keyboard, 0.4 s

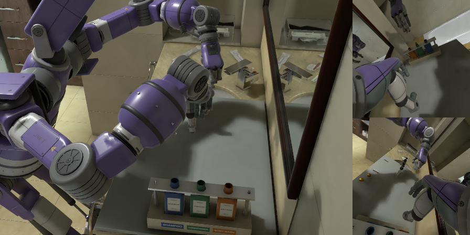R 50 580 753, 4 100 -2, 31 1 95, 50, tips 15 15 124, 23 79 125, 7 79 126, -10 40 66. L 105 644 1043, 0 100 1, -20 -1 98, 32, tips 16 -15 109, 16 -79 109, 6 -44 74, -10 -40 66. Base. Camera 921, 0 60 80, 100 0 0

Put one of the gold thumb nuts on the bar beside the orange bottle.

R> a96 f25 w180 i1 q15
